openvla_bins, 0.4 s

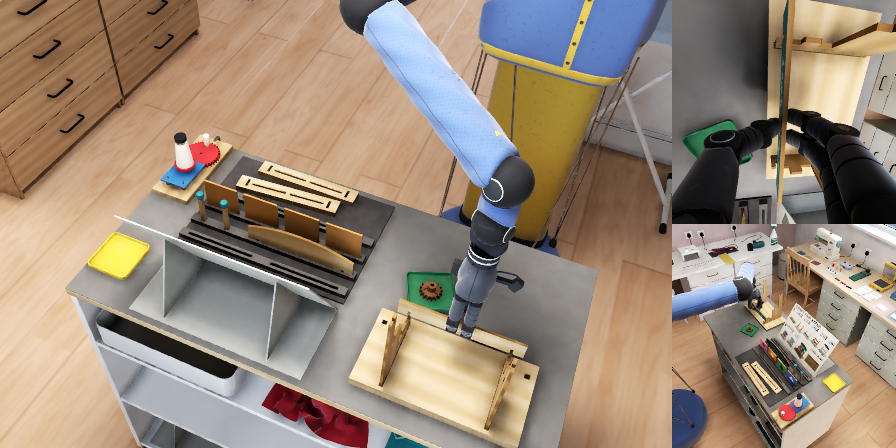R 257 200 1364, -9 76 65, -40 57 -72, 1, tips 0 -13 176, 15 10 178, -15 10 178. Base. Camera 2095, 3 -67 -74

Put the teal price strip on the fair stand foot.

128 132 131 130 129 127 0 128 128 128 128 128 128 128 128 128 128 128 128
